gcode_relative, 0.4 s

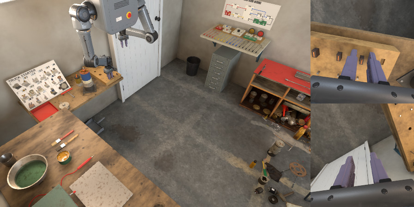R 250 -264 276, 0 0 -100, 34 94 0, 35. L 196 12 54, 0 0 -100, 1 100 0, 24. Base. Camera -1151 902 1266, 45 -54 -72, -76 -65 1

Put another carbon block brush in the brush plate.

T2 G91 G1 X0.0 Y0.0 Z0.0 A0.0 B0.0 C0.0 S0.0
